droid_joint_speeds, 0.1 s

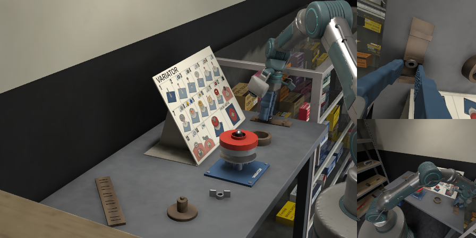R joints 32 49 74 12 62 -57, 610 -310 22, 4 20 -98, -32 93 17, 31. Torso joints 92. Base. Camera -420 1112 719, 67 -64 -38, -70 -72 -1

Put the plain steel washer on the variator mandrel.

[0.00, 0.00, 0.00, 0.00, 0.00, 0.00, 0.66, 0.000, 0.000, 0.000, 0.00]
